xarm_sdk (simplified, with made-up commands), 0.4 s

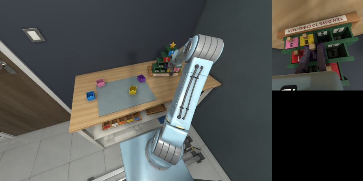R 598 -346 135, 53 -14 -84, 27 96 0, 21. Base. Camera 15 160 626, 63 -21 -75, -32 -95 0
arm.set_servo_cartesian([598.4, -346.0, 134.7, 179.7, 33.2, 164.4])
arm.set_gripper_position(244)
base.move(0.0, 0.0, 0.0)

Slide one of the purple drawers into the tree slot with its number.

arm.set_servo_cartesian([608.5, -349.1, 135.4, 179.7, 33.1, 164.4])
base.move(0.0, 0.1, 0.0)
